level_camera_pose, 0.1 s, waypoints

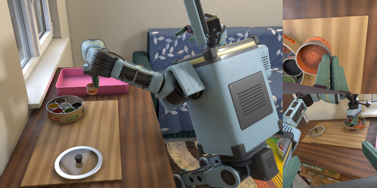R 236 429 1438, -77 30 -57, -58 6 81, 110. L -236 662 1300, 1 100 0, 98 -1 -18, 4. Base. Camera 1625, 0 48 88, 100 -1 0
R559607610423530443442506581110 L441666575501600500598499482004 B500500500

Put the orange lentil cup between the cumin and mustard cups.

L424666571501600500598499482000
